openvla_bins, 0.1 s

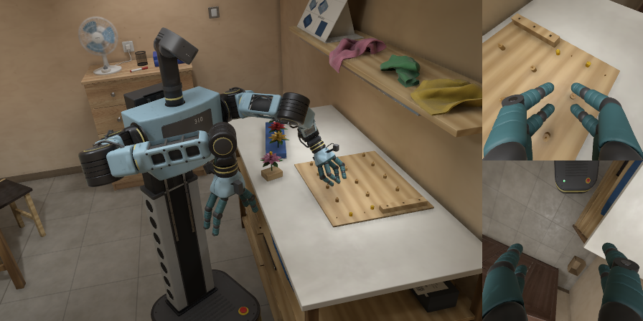R -25 144 1046, 8 87 48, 76 -37 53, 112, tips 19 -66 131, 19 66 131, -19 66 131, -19 -66 131. L 379 74 1588, 51 86 -4, -70 39 -59, 24, tips 19 20 132, 19 -20 131, -19 -20 131, -19 20 131. Base. Camera 956, -8 -87 -48

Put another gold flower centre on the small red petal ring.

128 128 128 128 128 128 255 128 128 128 128 128 128 128 128 128 128 128 128 133 139 113 128 138 134 55 128 128 128 128 128 128 128 128 128 128 128 128 128 128 128
